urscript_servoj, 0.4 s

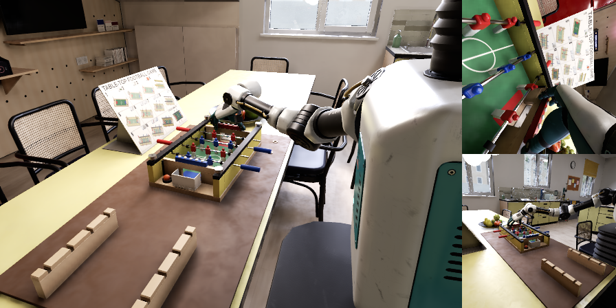R joints 39 53 54 37 -52 -41, 498 -755 848, -1 -54 -84, 100 4 -4, 96, tips 15 -13 123, 21 100 126, 3 110 124, -12 97 121, -28 98 106. Torso joints 267. Base. Camera 142 310 1286, 28 -85 -45, -95 -31 0
servoj([0.6769, 0.9256, 0.9338, 0.6473, -0.9118, -0.7237])
rq_move(0)
set_thumb([0.015, -0.013, 0.123])
set_index([0.021, 0.100, 0.126])
set_middle([0.003, 0.110, 0.124])
set_ring([-0.012, 0.097, 0.121])
set_little([-0.028, 0.098, 0.106])
set_torso([0.267])
set_base([0.000, 0.000, 0.0000])

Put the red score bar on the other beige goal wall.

servoj([0.6761, 0.9242, 0.9341, 0.6449, -0.9122, -0.7222])
set_thumb([0.015, -0.015, 0.122])
set_index([0.021, 0.101, 0.126])
set_middle([0.004, 0.111, 0.124])
set_ring([-0.012, 0.098, 0.121])
set_little([-0.028, 0.098, 0.105])
set_base([0.000, 0.000, -0.0002])
